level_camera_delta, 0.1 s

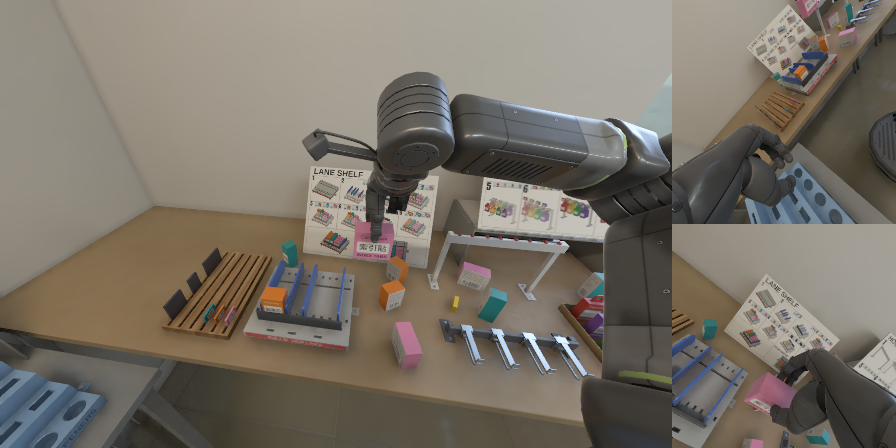R 76 236 342, 1 100 1, 14 -1 99, 30, tips 14 24 124, 24 69 125, 7 70 125, -10 43 56, -22 41 51. L -467 322 56, 0 100 0, -46 0 -89, 16, tips 14 -31 124, 24 -62 125, 6 -62 125, -10 -40 66, -22 -39 60. Base. Head -18 31. Camera 529, 1 56 83, 100 -2 0

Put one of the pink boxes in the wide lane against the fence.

R436504489500500501485t502512496i499494499m499494498r500500500l501499501 L500500500500500500501t500500500m500500500r500500499l500500500 B500500500
